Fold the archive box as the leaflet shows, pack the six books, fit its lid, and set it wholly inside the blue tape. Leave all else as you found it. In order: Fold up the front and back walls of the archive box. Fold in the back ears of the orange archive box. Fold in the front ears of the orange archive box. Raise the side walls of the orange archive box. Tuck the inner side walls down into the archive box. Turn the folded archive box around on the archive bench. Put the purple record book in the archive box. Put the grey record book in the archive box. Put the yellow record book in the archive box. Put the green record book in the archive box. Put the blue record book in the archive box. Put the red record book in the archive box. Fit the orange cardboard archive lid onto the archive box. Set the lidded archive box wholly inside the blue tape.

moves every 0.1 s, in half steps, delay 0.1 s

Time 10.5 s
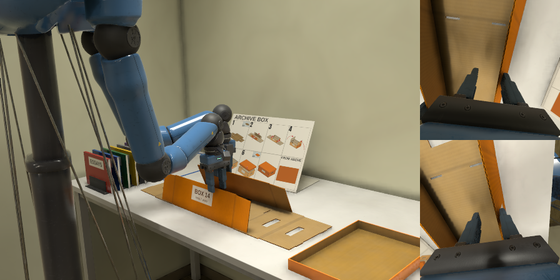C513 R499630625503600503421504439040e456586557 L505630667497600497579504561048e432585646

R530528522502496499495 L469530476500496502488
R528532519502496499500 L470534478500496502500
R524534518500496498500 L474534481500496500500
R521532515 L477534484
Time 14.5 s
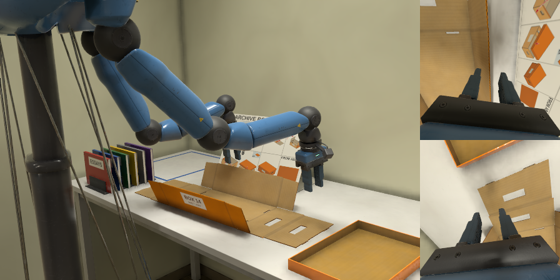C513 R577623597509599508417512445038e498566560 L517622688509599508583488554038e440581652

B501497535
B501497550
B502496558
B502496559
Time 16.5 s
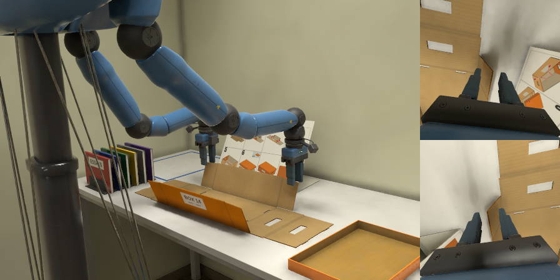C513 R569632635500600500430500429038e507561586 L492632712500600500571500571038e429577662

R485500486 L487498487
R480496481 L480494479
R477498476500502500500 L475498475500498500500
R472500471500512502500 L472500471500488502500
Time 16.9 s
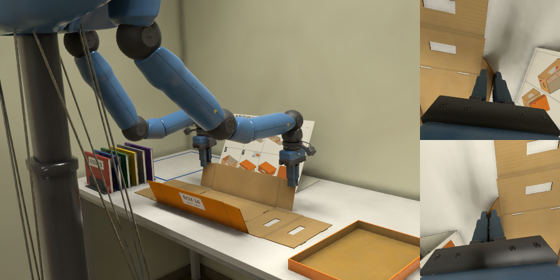C513 R566632632500600500429500429006e504564584 L488632709501600500571499571010e426579660

R470502470500526500500 L473500469500474502500
R469506474500546500500 L477504470500454500500
R468506478500566502500 L481504469500434500500
R463506483500580502500 L485504461498420501500
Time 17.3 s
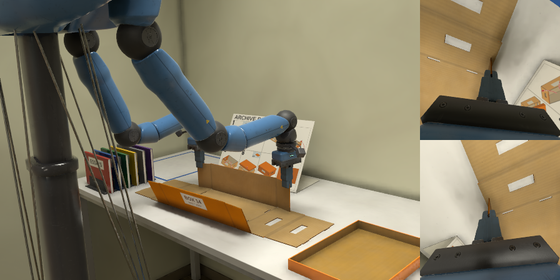C513 R560631626501600501413501450002e497572578 L483632703501600501550499587002e420583655

R458506488500588502500 L490502458498412501500
R456506495498594501500 L497502454497406503500
R454506503497596503500 L505502454497404503500
R456506512499596504500 L515502456497404503500
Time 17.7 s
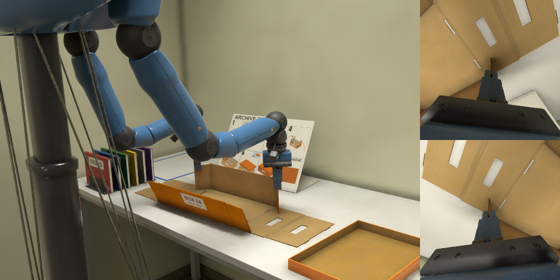C513 R551631625501600501401501515002e490577574 L481632694501600501484499599002e415585649

R458506519500596502500 L522502460496404501500
R463506526500598502500 L529502464496404501500
R468506531500598502500 L534502469498404501500
R475506537500598502500 L539502476498404501500
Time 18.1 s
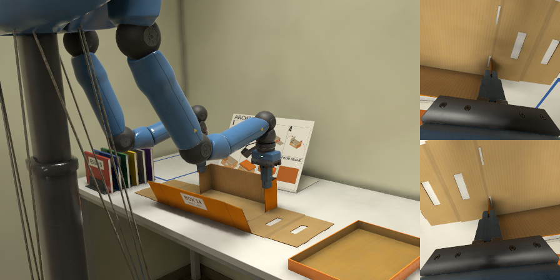C513 R542631630501600500437500577002e485579574 L486632686501600501422500563002e416585647

R482506539500596502500 L541502483496406501500
R491506539501594502500 L543502492496408499500
R497506538502588500500 L540502497498414500500
R503506532500576500500 L534502504498426500500
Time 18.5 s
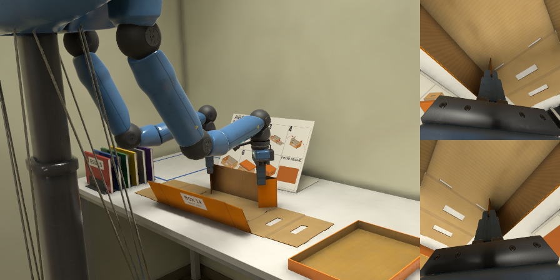C513 R539631638500600500502500600002e485577579 L495632683500600501400500497002e422583648

R506506524500560502500 L527502507498442500500
R505506514500536502500 L516502504498466500500
R500506498500506500500 L502502500498496500500
R497506479500462500500 L481504495498540500500
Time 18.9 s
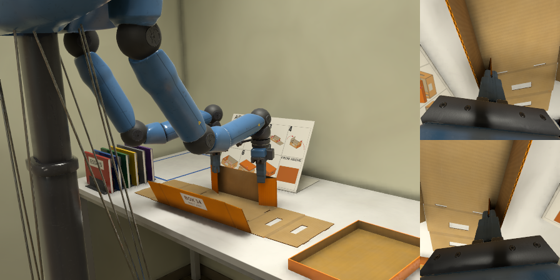C513 R540631643500600500536500593002e488574583 L499632683500600501407500463002e427581649

R495506462498424500500 L465504493498578500500
R502506451498404500500 L453502499498598500500
R510506451498398501500 L451502507498604501500
R521506456498396501500 L455502518497606503500
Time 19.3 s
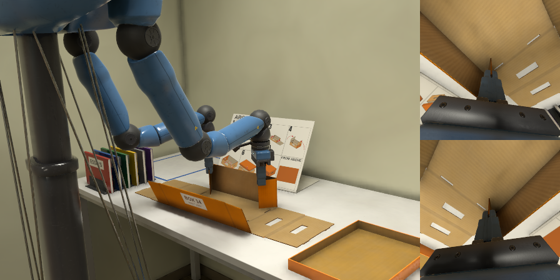C513 R539631636501600501488499599002e485578578 L493632683501600501401501511002e421584647

R527506463498402501536 L463502526500598502536
R522506479498440500500 L479502520500560502500
R508506492498480500500 L494502509500522502500
hold
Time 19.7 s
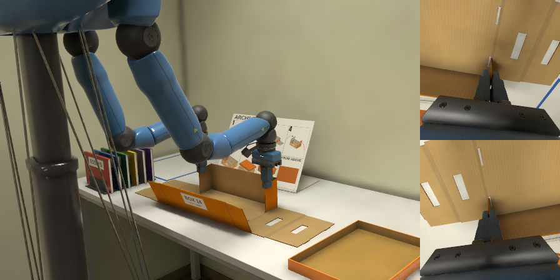C513 R543631629500600501429500571002e486579574 L485632687501600500429500571016e416585647

R502506500 L502500500
hold
hold
hold
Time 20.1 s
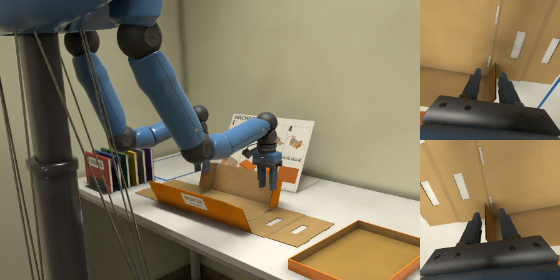C513 R544632629500600500429500571038e486579574 L485632687500600500430500571038e417585647

R498492500502500499500 L498492500500498498500
R499456498511504488500 L496456499509494488500
R497422489519514482500 L489424495517486480500
R479438460517538488500 L462438476512462482500
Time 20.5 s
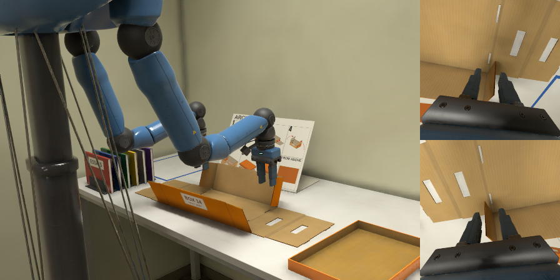C513 R544628629504600503430500572038e484580572 L485628687504600503428501569038e415586646

R461472433513562499500 L434474459501438488500
R452496418509574506500 L420496450494426492500
R451504414506580508500 L416504447491420494500
R451508412506582510500 L416508449491420494500
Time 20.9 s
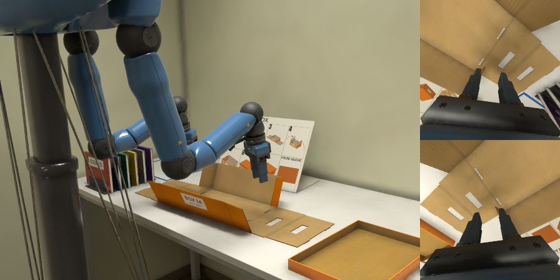C513 R535620614511599510471493596038e473586561 L470620678511599510404508528038e400589638

R451508412508582510500 L416508449489420493500
R449506412506580510500 L414506446489420495500
R449506414506580510500 L414506446491420496500
R449506414506580510500 L414506446491418496500
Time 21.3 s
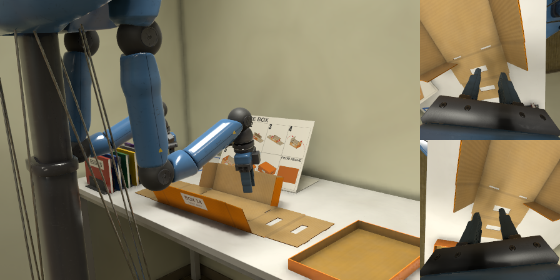C513 R524621595510599509533488594038e458589548 L451621667510599509406512467038e381588627

R454506419504574509500 L422504450491424494500
R471504452503546505500 L452502470495454497500
R491502486 L484502490498484500500
hold
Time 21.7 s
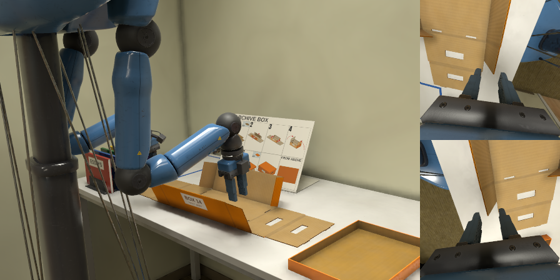C513 R515622582509599509569487571038e444588539 L438622659510599509429513431038e364583618

R503500503498500501500
hold
R500500500500500500500
hold
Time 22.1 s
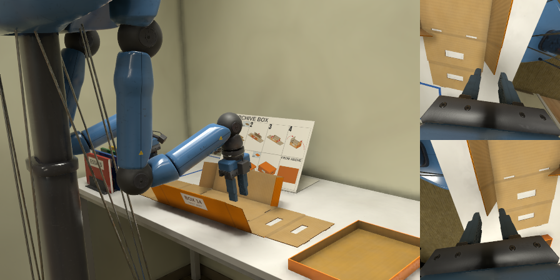C513 R516622582509599508570488570038e445588539 L438622659509599508430512430038e364583618

hold
hold
R500498500 L501500502
hold
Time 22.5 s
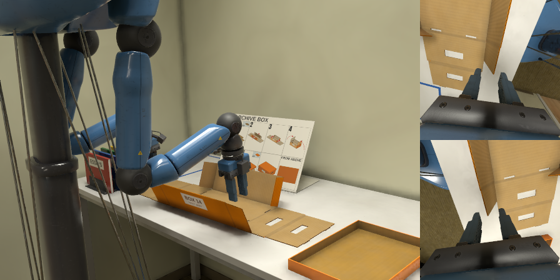C513 R516622582509599508570488570038e445588539 L438622659509599508430512430038e364583618

hold
L498500500
hold
hold
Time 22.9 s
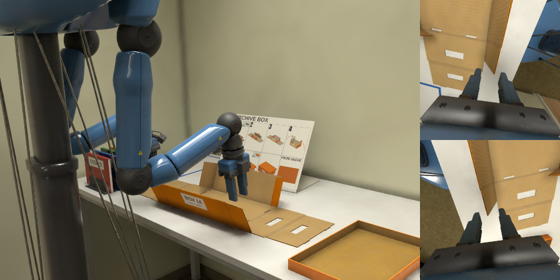C513 R516622582509599508570488570038e445588539 L438622659509599508430512430038e364583618

R500530498491498510500 L499528494489500510500
R501558496483498519500 L498554489483498519500
R503556497487500513500 L499552494488498514500
R502536500495500503462 L500536498495500505462
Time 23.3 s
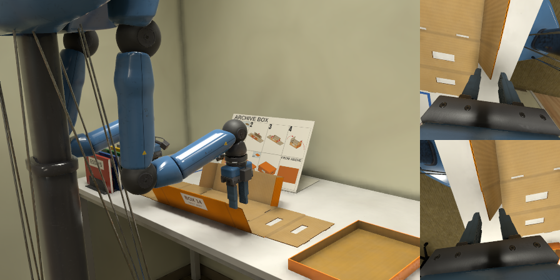C513 R516630581500600501570499571038e448589541 L438630658501600501430501429038e367584620

R505516505500500500500 L505518505
R508502510 L510502511
R516496518 L518496519
R524496527500498500500 L524496527500502500500
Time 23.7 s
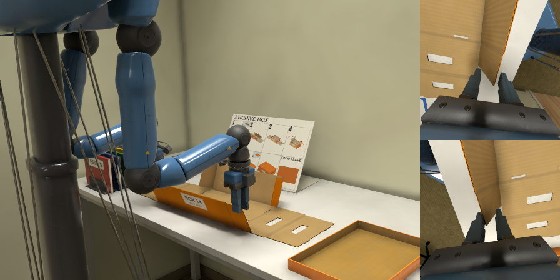C513 R517633583500600500570500571018e450589542 L439633659500600500430500429035e370585620

R533496535500488500500 L531496532500512500500
R533500535500474500500 L535496535500524500500
R524504528498454501500 L536498529500546500500
R520506528500436502500 L536498521500568500500
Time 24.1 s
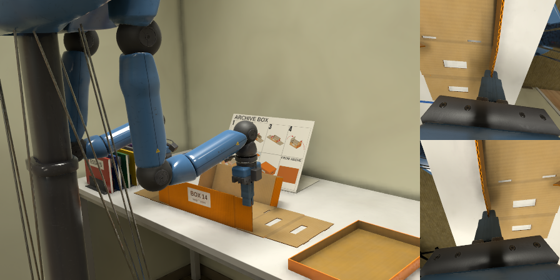C513 R524631590500600500560500580002e457589547 L446632666500600500421500439002e378587624

R515506530500422500500 L542498514502582500500
R510506535500412500500 L549500510502590499500
R503506538500408500500 L553500503500596498500
R495506536500406500500 L555500495500598498500
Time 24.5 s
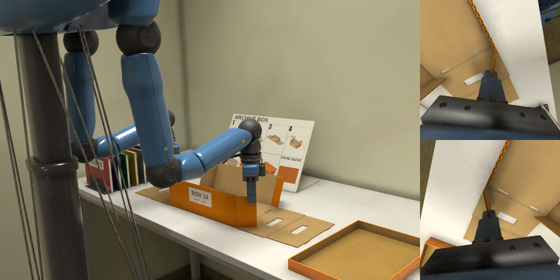C513 R527631596500600500512500599002e463589551 L454632669500600499401500489002e386589630

R488506534500406500500 L553500484500598498500
R480506530500406500500 L549498477500598498500
R473506528500404500500 L542498469500598498500
R468506523500404500500 L537498466500598498500
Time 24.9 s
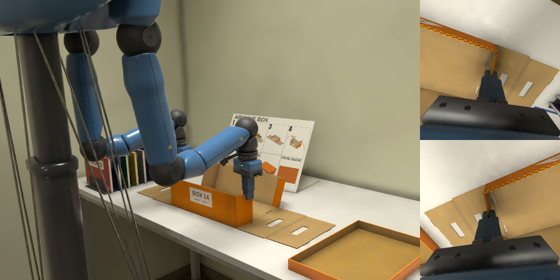C513 R524631605500600500438500578002e465588553 L466632666499600500426499567002e394589634

R461506517500404502500 L526500461499596498500
R458506512500404502500 L518500459499594498500
R455506506498406501500 L508498457499592498500
R457506498498412500500 L502498459499586498500
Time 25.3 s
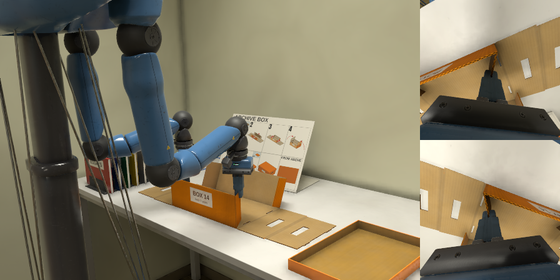C513 R516631609500600501402500518002e462589553 L471632657499600500490500600002e396589634

R465506493498424500500 L498498467499574498500
R471506491498440501500 L494498474499558498500
R483506492498466501500 L495496486498532500500
R497506495498496501500 L500496500498504500500
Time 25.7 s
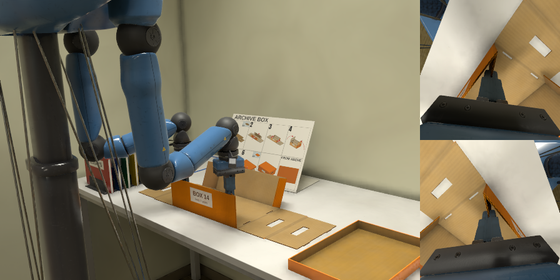C513 R509631608500600501405501468002e458589549 L470632650500600501539499592002e393589634

R518506500498538501500 L506498518498462500500
R536508503498576500500 L508498537499422498500
R546506497498598500500 L503498546499402498500
R548506489498604500500 L495498548500396498500
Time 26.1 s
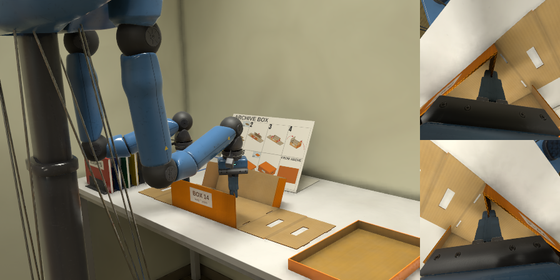C513 R514631609500600501400500505002e460589551 L471632655499600500503500600002e395589634

R543506477498604500500 L483498545500394498500
R536506470498598500536 L475498537500402498536
R520506476498562500500 L483498520500440498500
R505506487498522500500 L494498507502480499500
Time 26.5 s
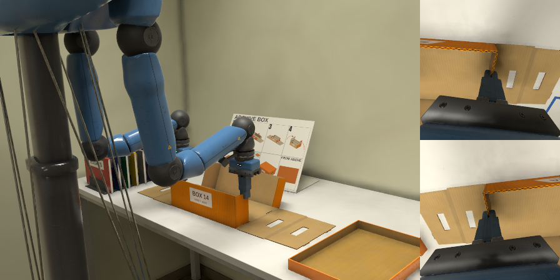C513 R522631606500600500425500566002e464588553 L467632663499600499439500579002e395589634

hold
R500502498500500500500 L500500498500500500500
hold
hold
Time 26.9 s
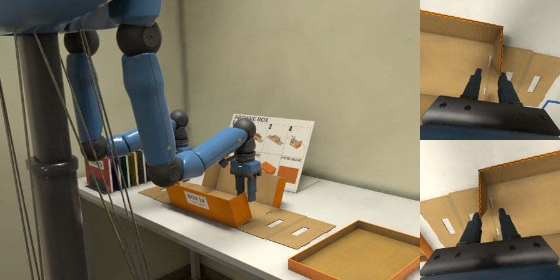C513 R523632604500600500432500573038e464588553 L467632664500600500432500573038e394589634

hold
R500492500502500499500 L500492502503500497500
R508456500514500485500 L500456508514500485500
R519422496525500475540 L497424520523500475540
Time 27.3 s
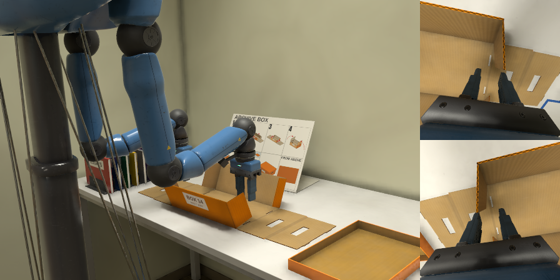C513 R523630604502600502432500573038e464588553 L467630665502600502432500573038e394589634

R543434477521500480540 L479436544518500478540
R568466457513500491540 L458466570509500488540
R587490445505500497540 L448490588503500495540
R597502441502500500535 L445502598500500498535
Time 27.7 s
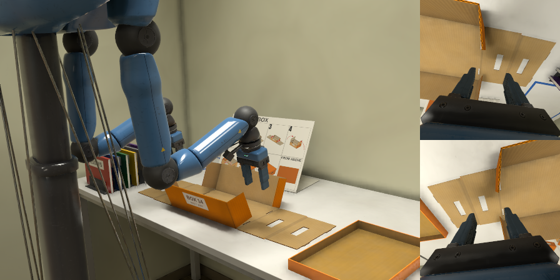C513 R534619597514598515432498573066e462589549 L461619676517598512432502573066e388589630

R597504439501500502500 L441506599499500498500
R596502437502500500500 L439504598
R594502434502500500500 L437502598498500500500
R587502439 L441502591498500500500
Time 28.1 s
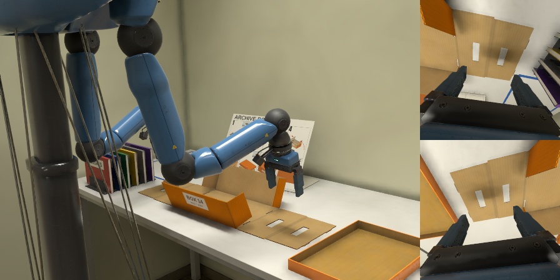C513 R555620584512598517431496573094e473587551 L449620698519598511432505574094e391589631

R555500462500502500500 L464502557
R519500488 L487502521
R502500499500500500500 L497500503
hold
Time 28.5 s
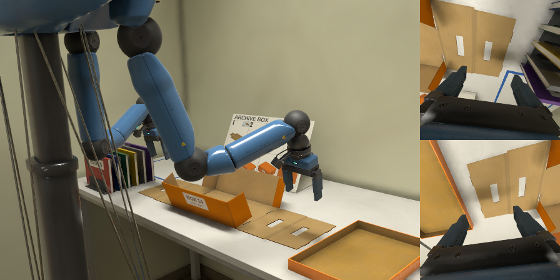C513 R565620577512598518432495573094e483585551 L443620708519598510432506573094e395589636

hold
hold
hold
R500494502 L500496500
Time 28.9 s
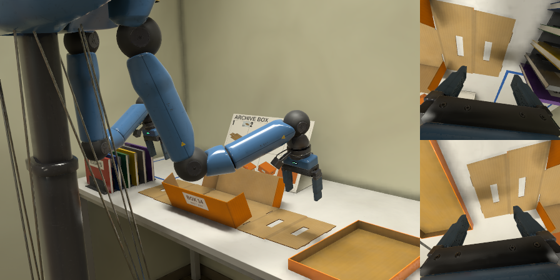C513 R565620577512598518432495573094e483585551 L442620707519598510432505573094e395589636

R498482501e500482500 L500482500e500482498
R498466500e498464500 L500464500e499464498
R500456498e500456500 L500456500e500456500
R500458498e500458500 L498458500e500458500
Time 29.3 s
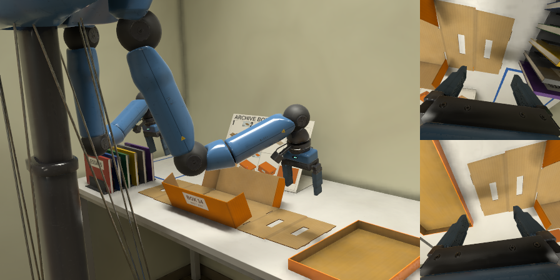C513 R565616577512598518432495573094e483581551 L443616708519598510432505573094e395585636

R500466500e500462500 L498466500e499462498
R500482500e498478500 L500482500e499478498
hold
hold
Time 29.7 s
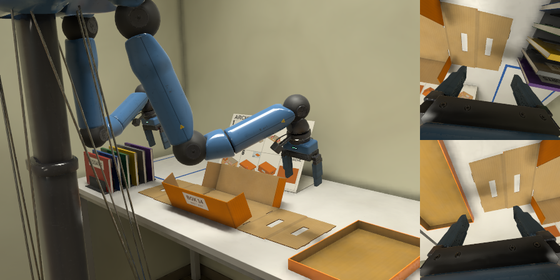C513 R565609577512598518432495573094e483573551 L442609708519598510432505573094e395578636

hold
hold
R498546500495500505500 L494546499495500505500
R499594498489498512500 L488594497489498510500
R500612498487498513500 L488612497487498513500
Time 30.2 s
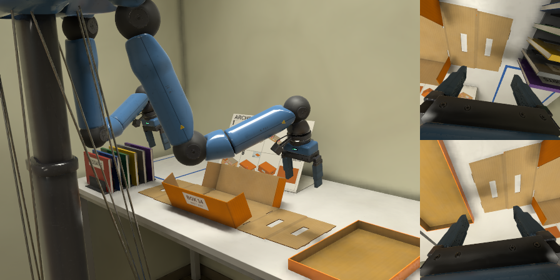C513 R565610577511598518432495573094e483573551 L442610708518598510432505573094e394578636

R502610499487498511500 L490610498487500513500
R500608498487498511500 L490606498489500512500
R499602498489498510500 L488602497491500510500
R496586499492498506500 L493586494494500507500
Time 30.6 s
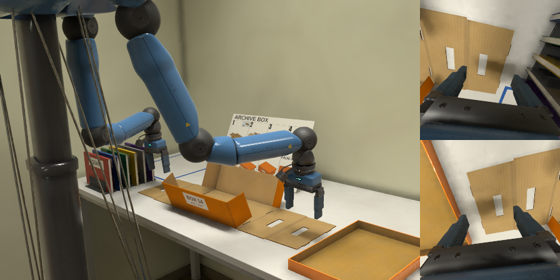C513 R565638576499600507431495572094e488571553 L440637707507600499431506572094e396578638

R495568503 L499568494497500503500
R495544503 L503546497
R495526503 L503526497
R494512507 L506510493
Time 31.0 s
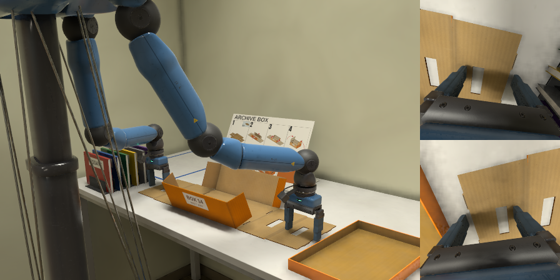C513 R564653577496600504431495572094e493569555 L439653706504600496431506572094e398577641

R491506510 L509506488
R487504513 L512506484
R487502513 L514502485
R489486510503500505500 L512488486
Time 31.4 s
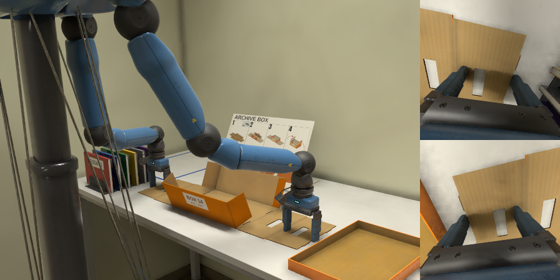C513 R563654578498600503431496572094e492569556 L440654705503600498431504572094e397578640

R489466510506500508500 L511468488494500492500
R482448514512500511500 L514446485489500487500
R477436519515500516500 L518432478483500484500
R467428527521500522500 L526426467478502480500
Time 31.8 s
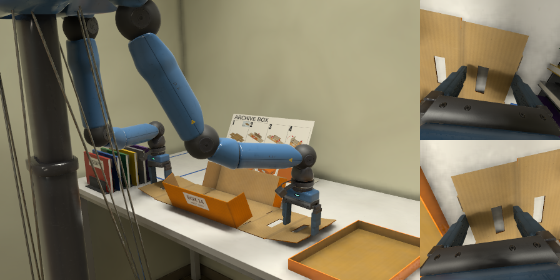C513 R563649578496600504431494572094e490570555 L441649704504600496431505572094e397578639

R464436530521500522500 L529434466477502478500
R485494513506498510500 L510490484492502492500
R507556489491498494500 L488552507508500508500
R514580483488500489500 L482576514511500513500
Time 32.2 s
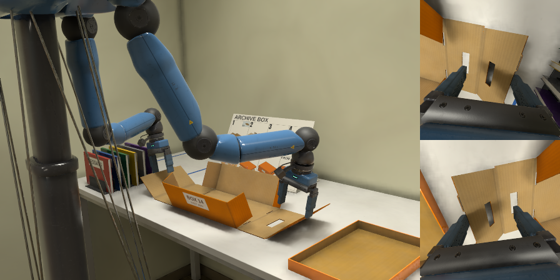C513 R559634582487598514432481571094e490570554 L445635701515598486432520571094e397578640

R510574486490500491500 L485572511508500510500
R507550489 L487550509503500505500
R507526489 L488526507
R506514491 L492514506
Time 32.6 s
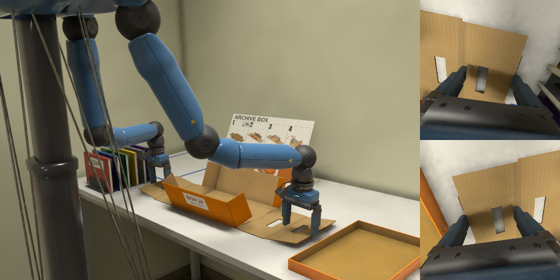C513 R562649578496600504430494572094e491570555 L441649704505600495431506572094e397578640

R503514497503502503500 L498514501497500497500
L500510500
R500502500
hold
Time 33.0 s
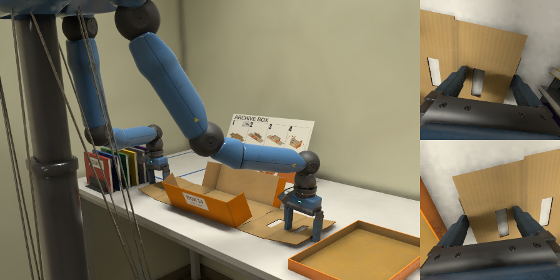C513 R563653577494600506431491572094e494568555 L440653705506600494431509572094e398577641

hold
hold
hold
R494500509 L508500494
R490496516500498500500 L513496487
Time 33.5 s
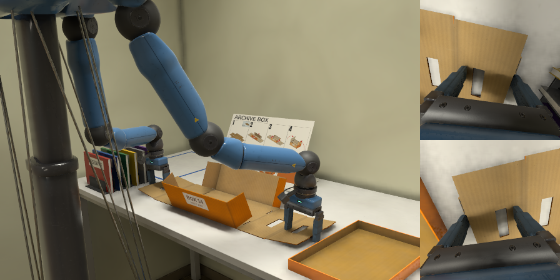C513 R563653577494600506431491572094e494568555 L440653705506600494431509572094e398577641

R488482516 L513480487
R487466511 L511464488
R480454516504500501500 L517452481499500496500
R474444522506500499500 L522444477501500494500
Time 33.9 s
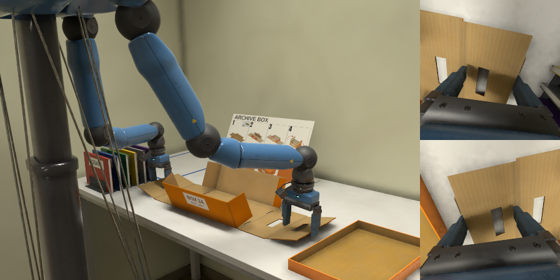C513 R562650579495600505431493572094e491570555 L441650704505600495431508572094e397578640

R468444529509500498500 L528442470502500490500
R465448533513502497482 L531446466503500486482
R465456533516502494500 L531456466506500485500
R468466529515502489462 L528464470510498486462
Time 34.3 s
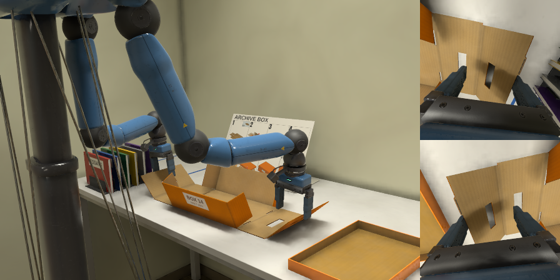C513 R557636585498599510431491572094e482573554 L447636699511599498431509572094e394578635

R473478524512502486500 L523476475513498489500
R479488520510502486463 L520486478516498492460
R485496513506500485500 L514496485516500494460
R492502508501500486460 L508500492513500497460
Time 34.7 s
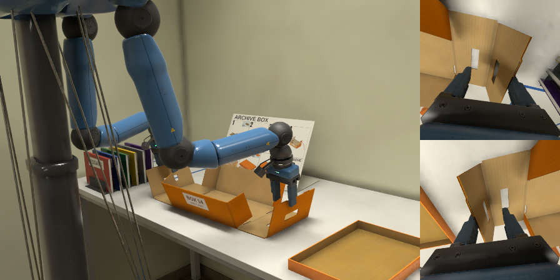C513 R552630590509598518431493572044e472576551 L452630693519598508431507572068e388578628

R504502501498500491464 L501502502510500502460
R511502497498500493500 L497502512507500504460
L498502510
hold
